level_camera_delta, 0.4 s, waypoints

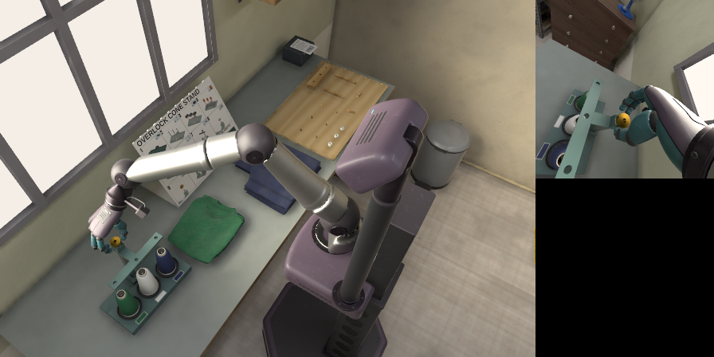R -425 1099 612, 2 100 3, -73 3 -68, 34, tips 15 22 125, 23 72 125, 6 71 126, -10 41 65, -22 39 60. Base. Camera 1363, 1 79 61, 100 -1 0

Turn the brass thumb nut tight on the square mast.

R499500502498410500500t500500500m500500500r500500499l500500500 B500500500
